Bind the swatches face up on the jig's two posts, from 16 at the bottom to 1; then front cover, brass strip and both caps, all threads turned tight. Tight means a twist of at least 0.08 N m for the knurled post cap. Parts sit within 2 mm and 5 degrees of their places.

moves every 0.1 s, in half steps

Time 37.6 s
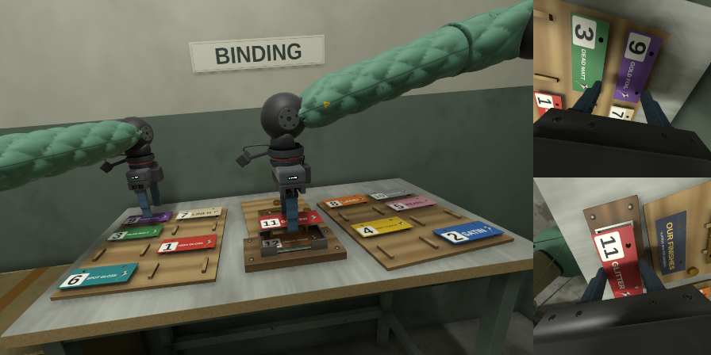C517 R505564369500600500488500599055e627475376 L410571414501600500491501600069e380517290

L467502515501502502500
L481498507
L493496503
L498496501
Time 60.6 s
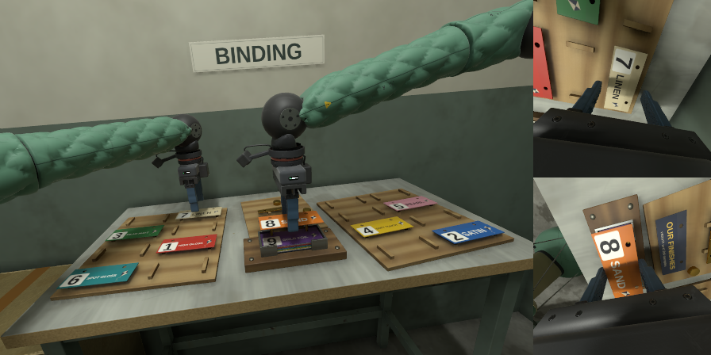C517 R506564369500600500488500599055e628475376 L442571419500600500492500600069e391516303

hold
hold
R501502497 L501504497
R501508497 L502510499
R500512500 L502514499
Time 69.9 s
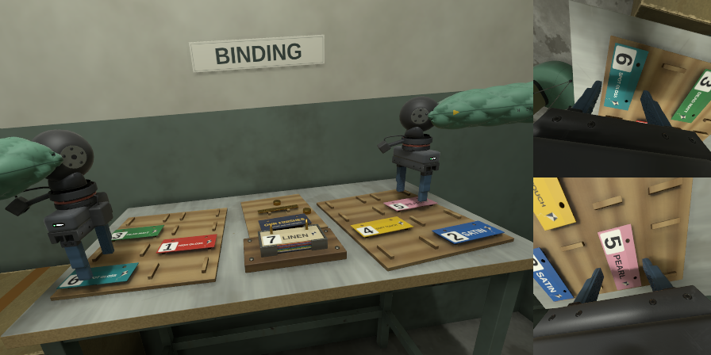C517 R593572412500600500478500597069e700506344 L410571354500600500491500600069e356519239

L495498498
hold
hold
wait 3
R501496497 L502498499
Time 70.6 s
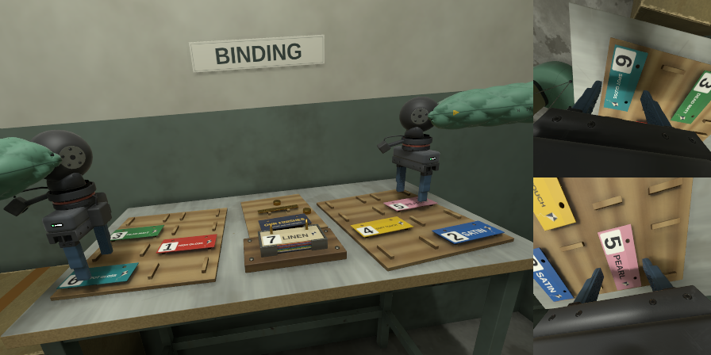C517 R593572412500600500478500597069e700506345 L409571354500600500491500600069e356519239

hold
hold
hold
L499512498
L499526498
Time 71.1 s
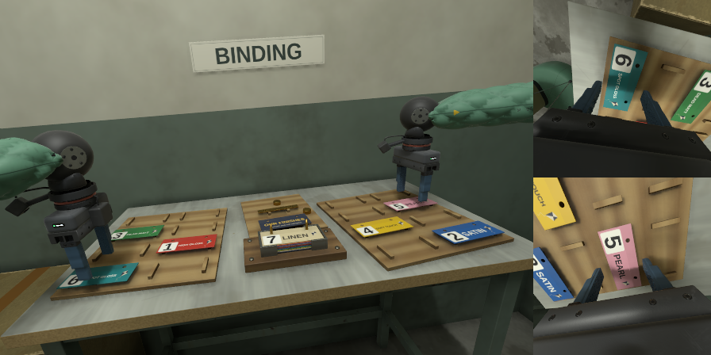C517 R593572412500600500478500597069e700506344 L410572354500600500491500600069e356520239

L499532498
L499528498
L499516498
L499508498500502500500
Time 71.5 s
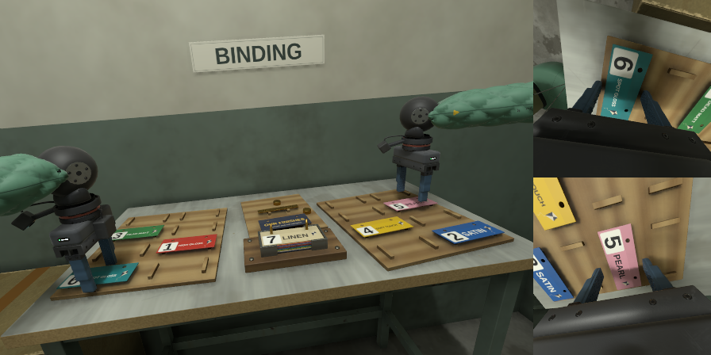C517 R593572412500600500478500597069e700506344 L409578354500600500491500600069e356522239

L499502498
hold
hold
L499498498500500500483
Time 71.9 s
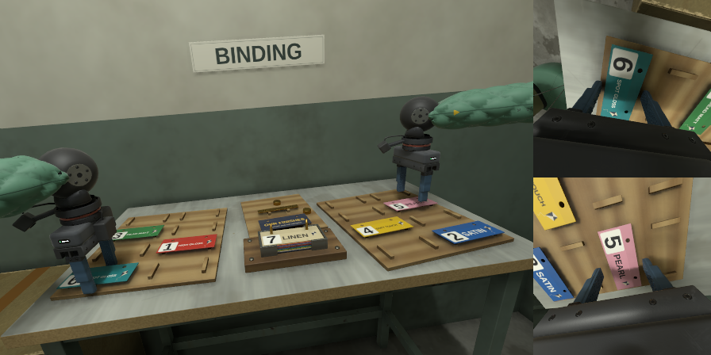C517 R593572412500600500478500597069e700506344 L409579354500600500492500600069e356523239

hold
hold
hold
L501490497
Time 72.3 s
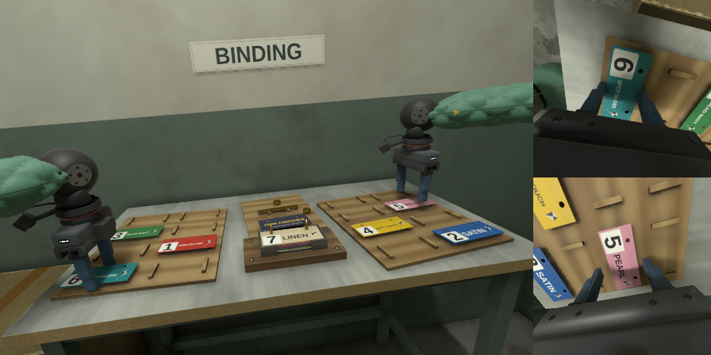C517 R593572412500600500478500597069e700506344 L409579354500600500492500600055e356523239

L503478497
L515468500
L534464504
L558464509e514478546
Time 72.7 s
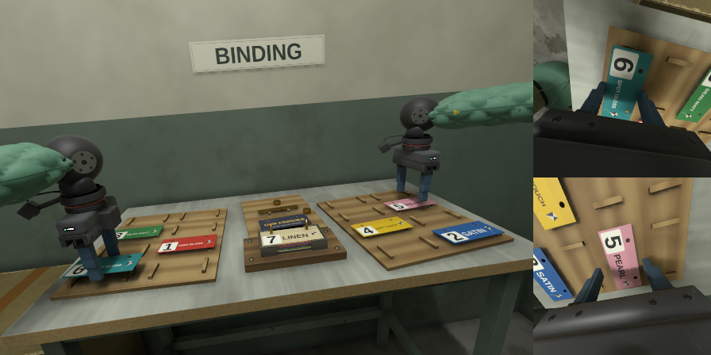C517 R593572412500600500478500597069e700506344 L414573355500600500492500600055e357521241

L580466511500498500500
L596470513
L603474515
L605478514e527486578
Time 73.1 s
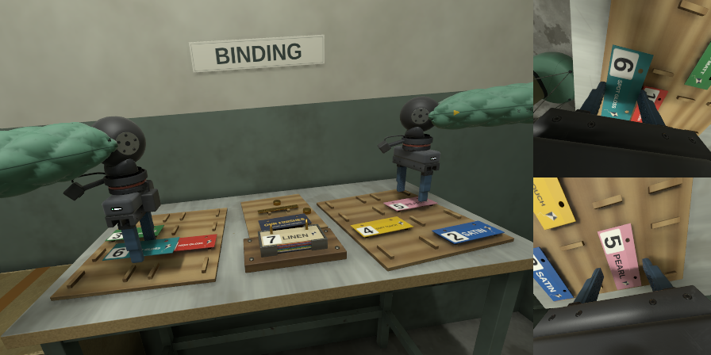C517 R593572412500600500478500597069e700507344 L435567358499600500491500600055e361516253

L605478514e533482582
L603476515499498498500e537480582
L607478515e540484583
R499496498 L605478516e545486585
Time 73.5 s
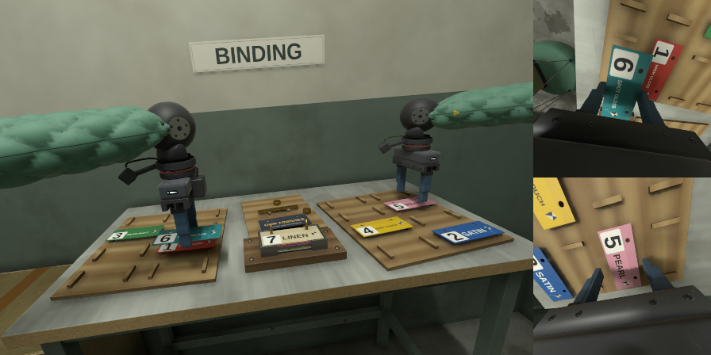C517 R593572412500600500478500597069e700506344 L454564361500600499490500600055e368512270

L605482516502498499500e549486586
L607486515e554488586
L607492513e558490585
L605496514e559494582
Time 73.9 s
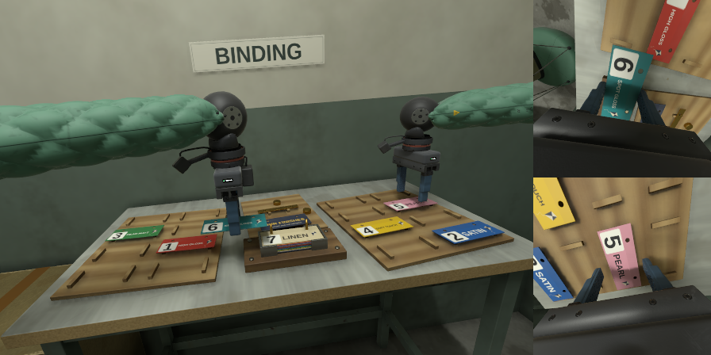C517 R593572412500600500478500597069e700506344 L480561366500600500489500599055e379508286

L605502516e567498585
L598504514e563498576
L584504511500498500500
L563502507
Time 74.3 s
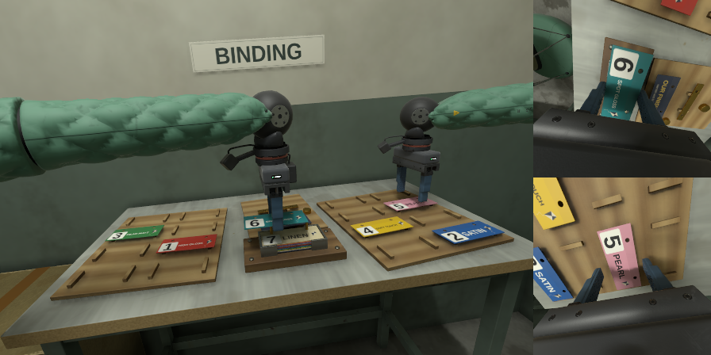C517 R593572412500600500478500597069e700506344 L500562369499600500489500599055e391506301

L547504505
L529502501
L515500500
hold
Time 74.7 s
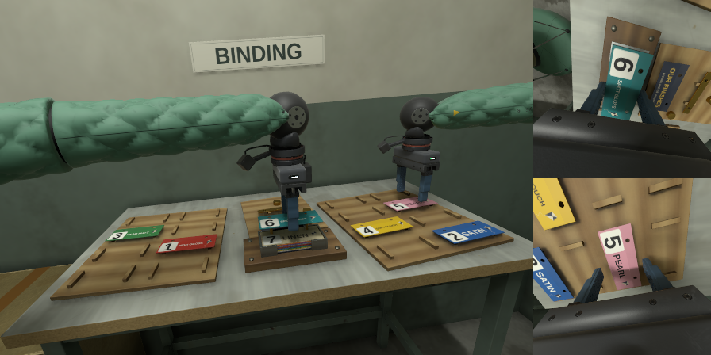C517 R593572412500600500478500597069e699506345 L506563370500600500489500599055e396506307

L501498497
hold
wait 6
R499504498 L499502498
R499510498 L501508497
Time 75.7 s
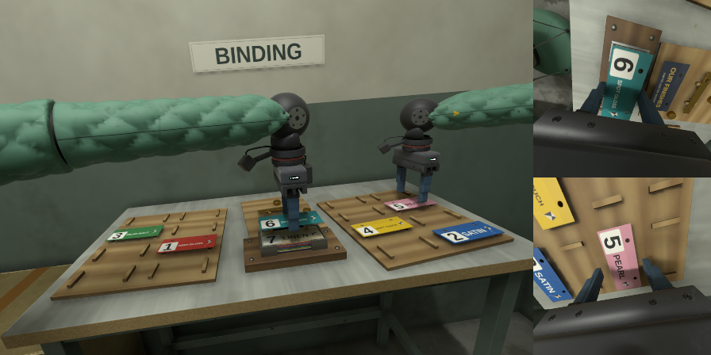C517 R593573412500600500478500597069e700506345 L506564370500600500489500599055e397506307

R501512497 L501514497
R501512497 L499514498
R499512498 L499516498
R499512498 L499516498
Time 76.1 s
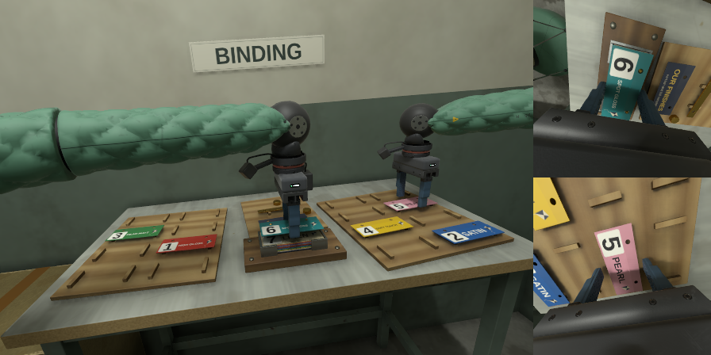C517 R593576412500600500478500597069e700507345 L506567370500600500489500599055e397508307

R499512498 L499514496
R499512498 L499512496
R499508498 L499508498
R499504498
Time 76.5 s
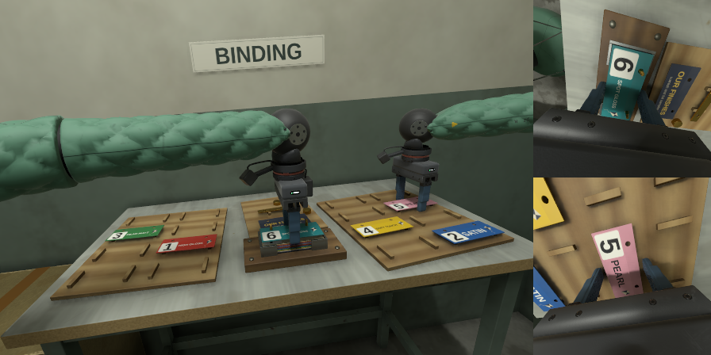C517 R593579412500600500478500597069e699508345 L506571370500600500489500599055e396510308

L499498498
hold
R499496496500498500483 L499498498500500500510
hold
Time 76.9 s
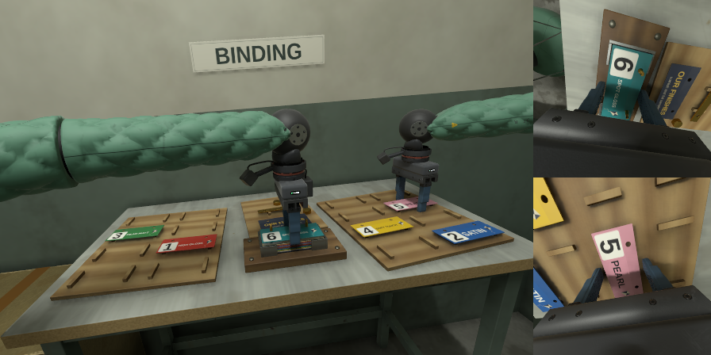C517 R593579412500600500477500597059e699508345 L506571370500600500489500599066e397510308

hold
hold
R499494498 L499494496
R499484498 L499484496e506494504
R494472496 L497470497502500499504e504486500
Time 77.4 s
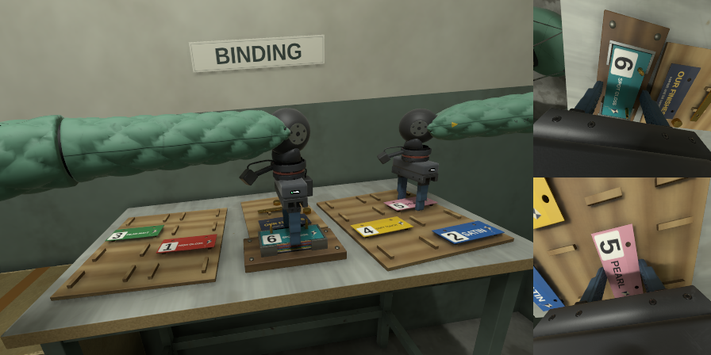C517 R593579412500600499477501597055e699508345 L506570370500600500489500599065e396510308

R478464487502502499500 L486454502
R458462476e472474522 L467448504
R435464466500502500500e461466531 L438464512
R418468457e449464540 L411484521
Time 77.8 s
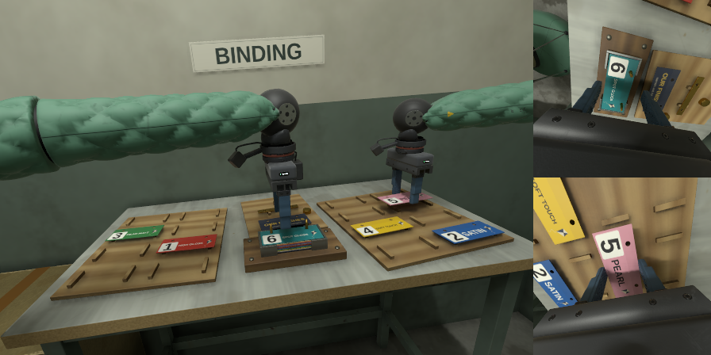C517 R585572408500600500478500598055e695503348 L499561371500600501489499599069e393506303

R405472452500504500500e439462546 L399496523
R405476452e434462546 L401498522
R407476451501504502500e431460543 L401502522
R409474450 L403506522
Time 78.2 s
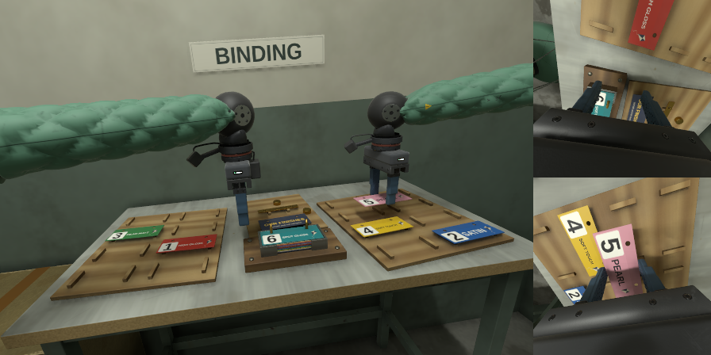C517 R565567398500600501481499598055e683494356 L478561377500600500489500599069e383508293

R407474451498502501500 L403510522500502500500
R405478450498502501500e415464545 L401512522e475520469
R403482451500504500500e409462543 L399512523e478516472
R403484451e406464540 L401508522e480516476
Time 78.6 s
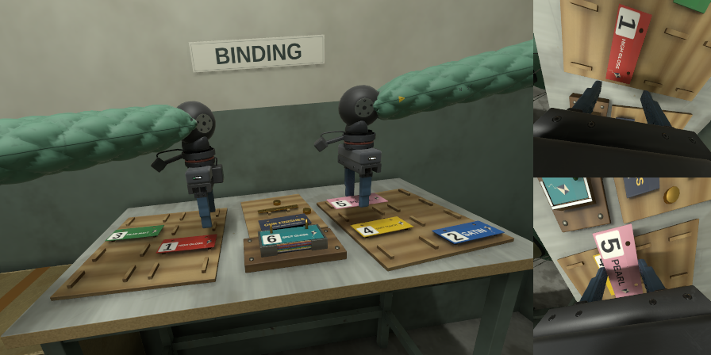C517 R545563388500600500483500598055e667486364 L457564382501600500490500599069e377511284

R405490450500504500500e403472539 L403510522e480518478
R405494450e399476538 L399510523e485518480
R405500450501504502500e398480535 L402512524e487518484
R405502450e394480532 L401512522501502502500
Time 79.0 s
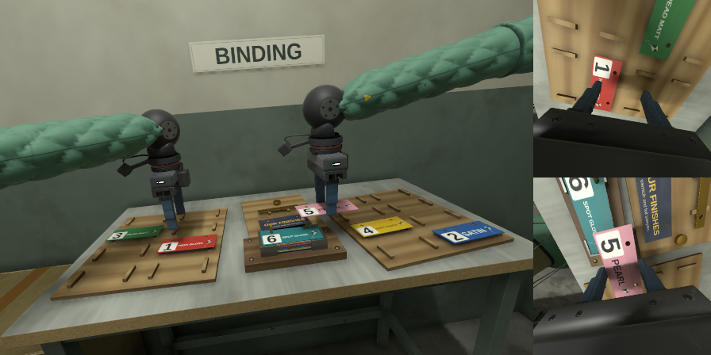C517 R524562378500600501485499599055e647479371 L436567388501600500490500599069e372514278

R416504456498502501500e405488527 L403512522
R431504463498502501500 L406510523
R451504474501504502500 L416508521
R467502481 L428506518
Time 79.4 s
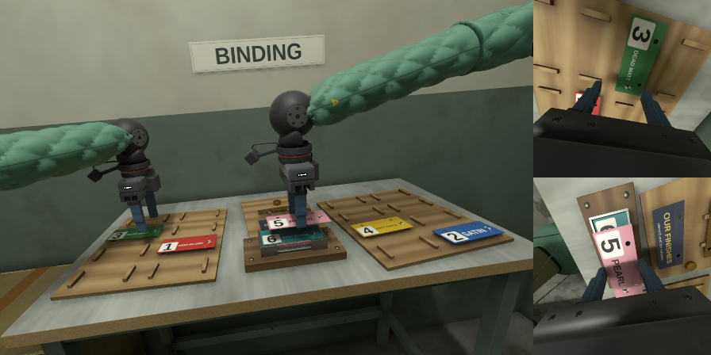C517 R510563371501600500487500599055e631475375 L418570392500600500491500600069e370517275

R482500488 L449502512
R493498494 L466500507
R499498498 L480498504
L492498501500502500500
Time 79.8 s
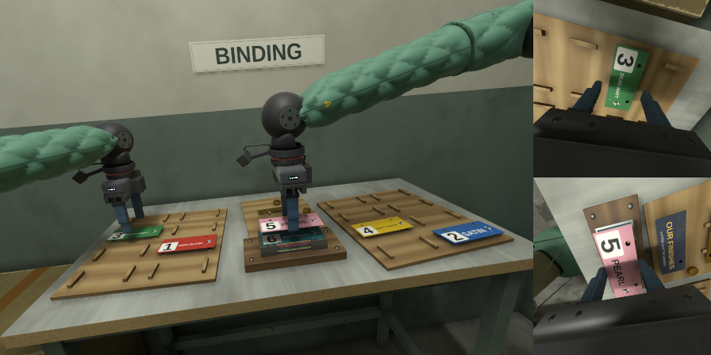C517 R506564369500600500488499599055e628475375 L407571395500600500491500600069e369518274

L498498501
hold
R502498499500502500500
hold
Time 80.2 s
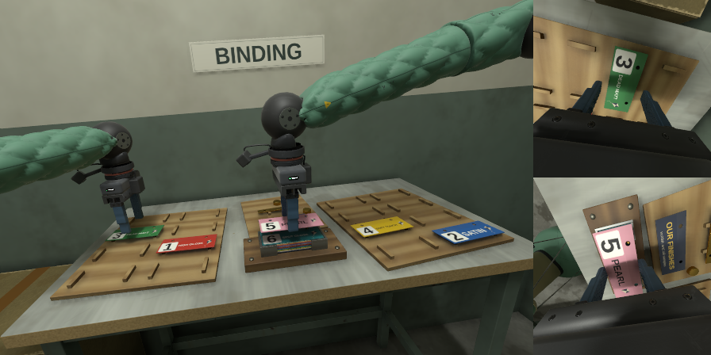C517 R506564369500600500488500599055e628475375 L406571395500600500492500600069e369518274

hold
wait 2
R504498499 L504496500
R504498500 L506496500
hold
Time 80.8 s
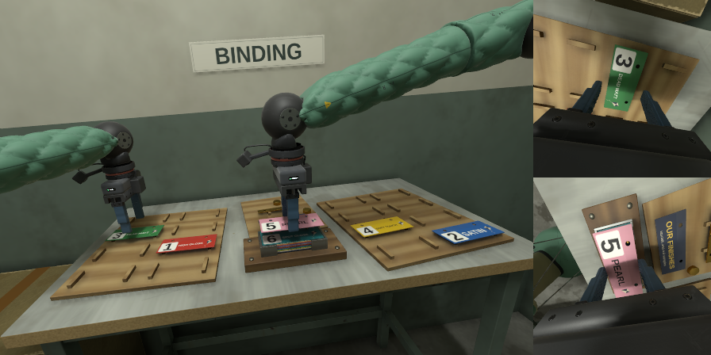C517 R506564369500600500489500599055e628475375 L407571395500600500491500600069e369518274

hold
L502496499
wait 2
R501504497
R501510497
R502512499
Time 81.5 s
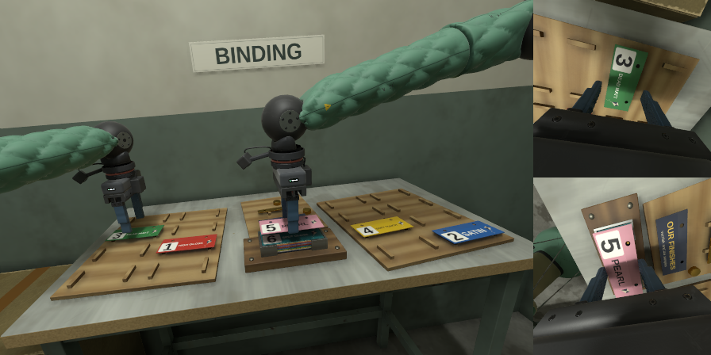C517 R506565369500600500489500599055e628476376 L407571395500600500491500600069e369518274

R502512499
R504512499
R504514499e488510507
R502514499
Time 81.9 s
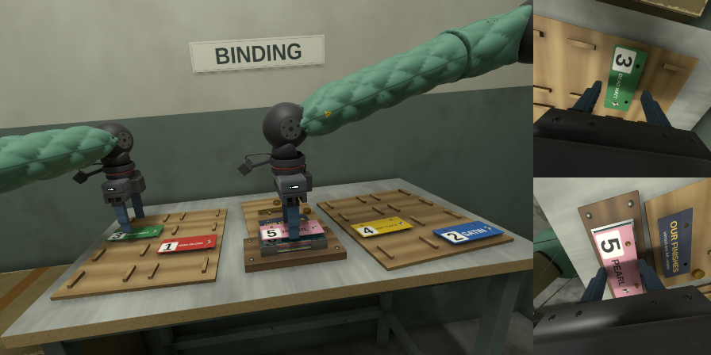C517 R506568369500600500489500599055e627477376 L407571395500600500491500600069e369518274

R501510497
R502506499
R502502499500500500510
hold
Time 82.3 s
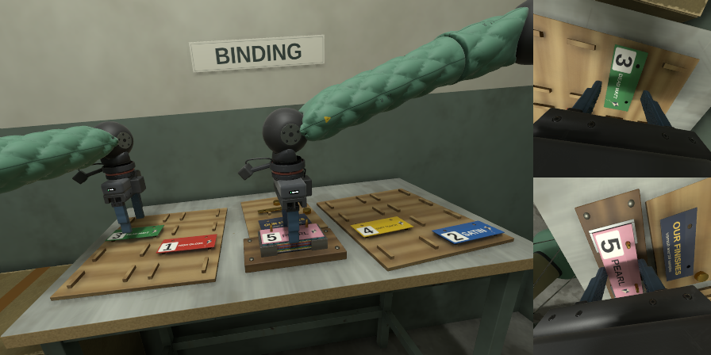C517 R506571369500600500489500599061e627478377 L407571395500600500491500600069e369518274

hold
hold
R502494499
R502482499
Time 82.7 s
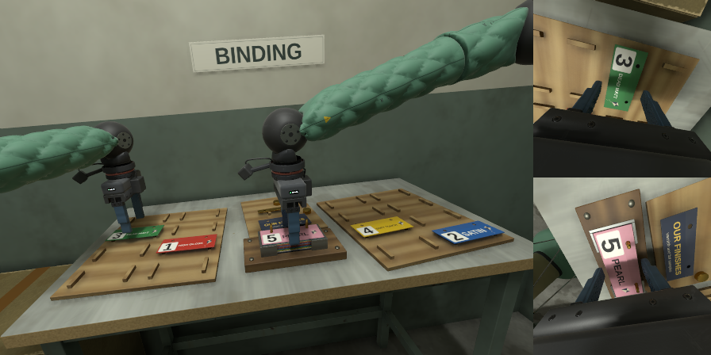C517 R506570369500600500489500599065e626478377 L407571395500600500491500600069e369518274

R509468501500500500504
R523454504
R542454507
R569468516500498500500e568508486
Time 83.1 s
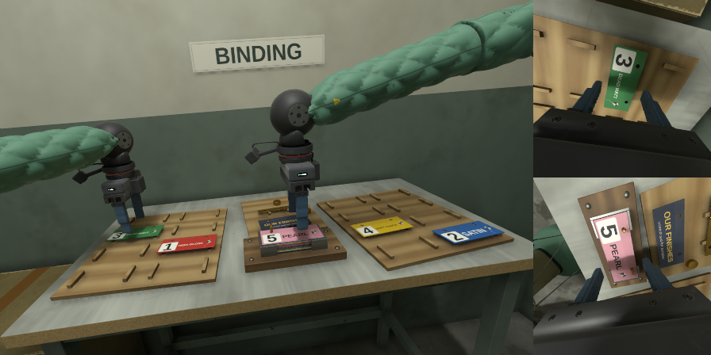C517 R512562371500600500488500599069e633476375 L407571395500600500492500600069e369518274

R589488523500496500500e586518483
R596498524500496500500e587526480
R598504523500496500500e589532479 Le507500512
R592514521500494500500e582538480
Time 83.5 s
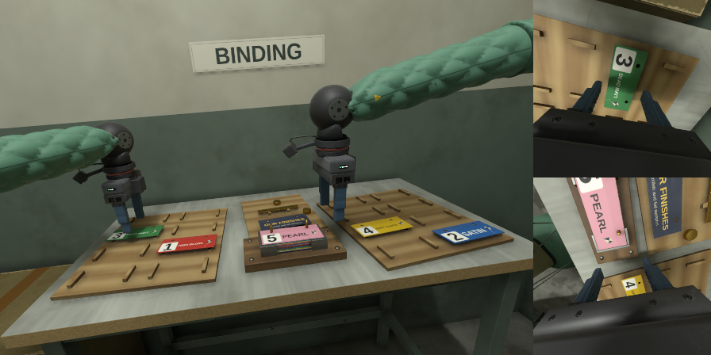C517 R532562376500600500485500599069e653479369 L407571395500600500491500600069e369518274

R593522523500494500500e582542478
R591526522499494498500e575544477
R588526521499496498500e572544475
R581524519500496500500e565542474
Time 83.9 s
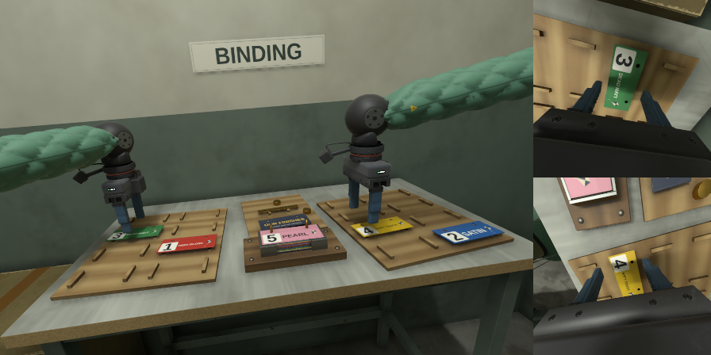C517 R548568380500600500482500598069e671488362 L407571395500600500491500600069e369518274

R569522516500494500500
R549516510502494499500
R533508506501496497500
R519502503
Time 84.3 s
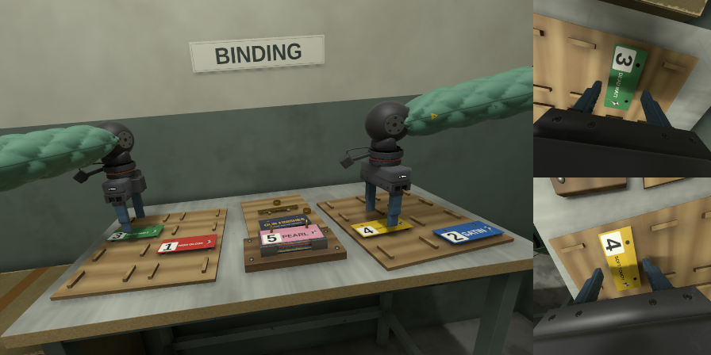C517 R560572383500600500478500597069e682494357 L407571395500600500491500600069e369518274

R509500501500498500500 L499498498
hold
hold
hold
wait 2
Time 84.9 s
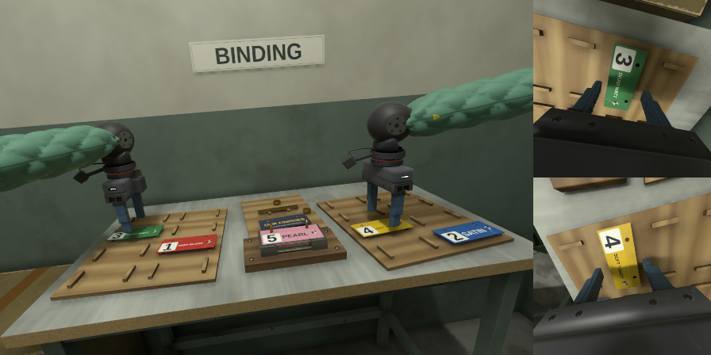C517 R561572383500600500477500597069e683495357 L407571396500600500492500600069e370518274

R497496499 L497498497
R497496497
hold
hold
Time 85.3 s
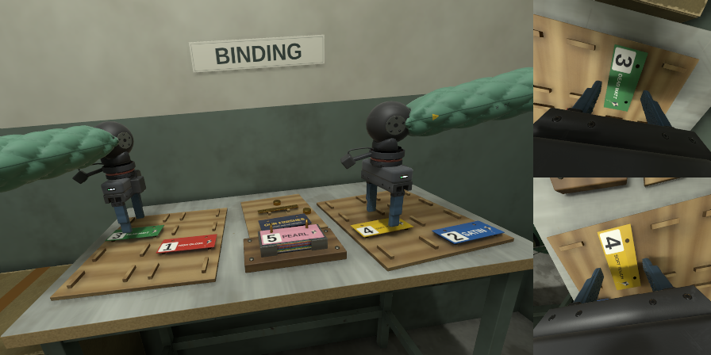C517 R560572383500600500477500597069e683495357 L407571395500600500492500600069e369518274

R501512497
R501526497
R499532498e486506514
R499526498
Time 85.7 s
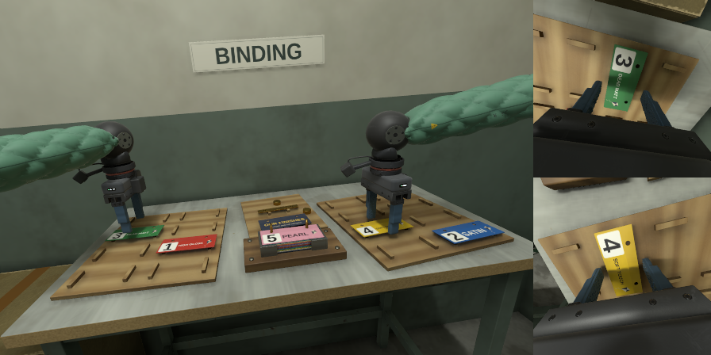C517 R560577383500600500477500597069e682496358 L407571396500600500491500600069e369518274

R499516498
R501508497
hold
hold
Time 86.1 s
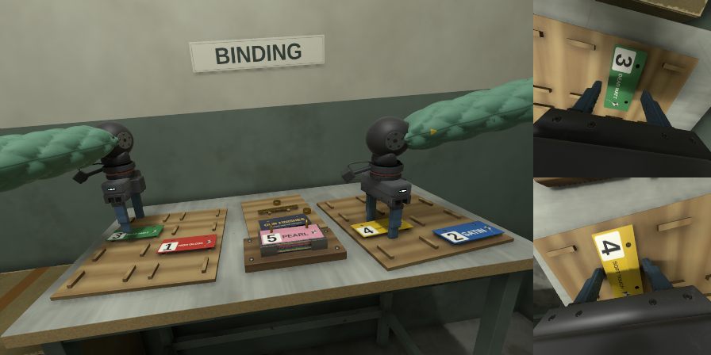C517 R561579383500600500477500597069e682497358 L407571395500600500491500600069e369518274

R499498496500500500483
hold
hold
hold
R501494497
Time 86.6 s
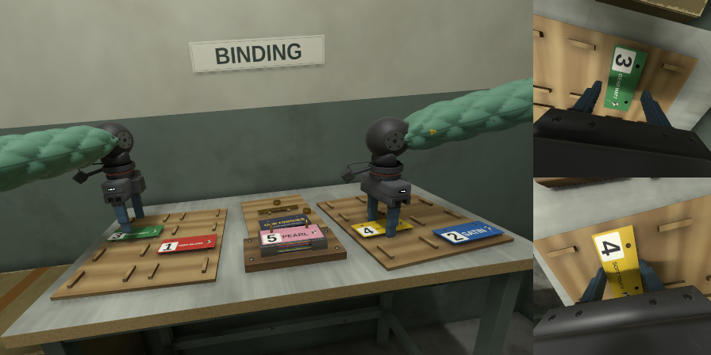C517 R560580383500600500477500597055e682497358 L407571395500600500491500600069e369518274

R499484498
R495472498
R483458494
R466448490500502500500
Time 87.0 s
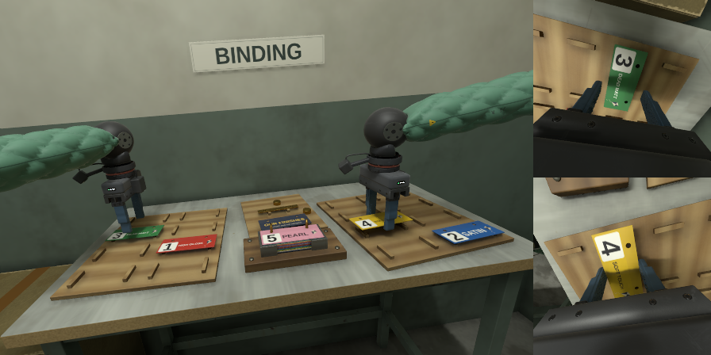C517 R558573382500600500477500597055e681495358 L407571395500600500491500600069e369518274

R444444484500504500500e441458526
R427448480500506500500e423450533
R415456476e412454538
R408464474500504500500e404460541
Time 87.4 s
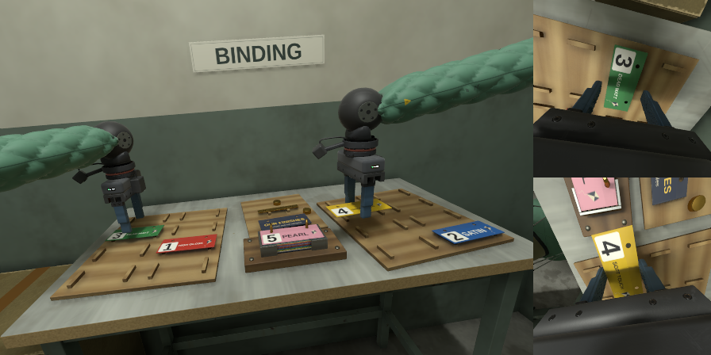C517 R542564378500600500480500598055e668485364 L406571395500600500491500600069e369518274

R410478474500504500500e402468539
R405486473500504500500e397472539
R405496473501504502500e396480537 L501496497
R408502474501506502500e395486534
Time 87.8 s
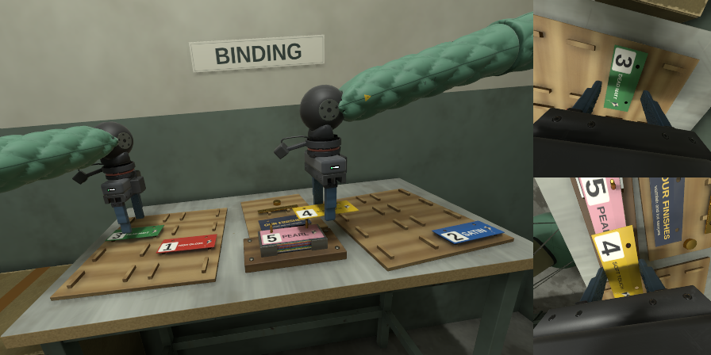C517 R522562374500600500484500599055e648478370 L406572395500600500492500600069e369518274

R417504475e402490529
R427506480500504500500e413498526
R447504485501504502500e432500519
R463502489501504502500
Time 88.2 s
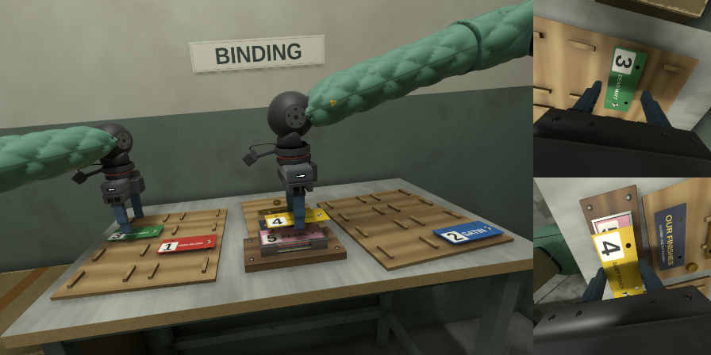C517 R508563370500600500487500599055e631475375 L406572395500600500492500600069e369518274

R480500493
R491500495500502500500
hold
hold
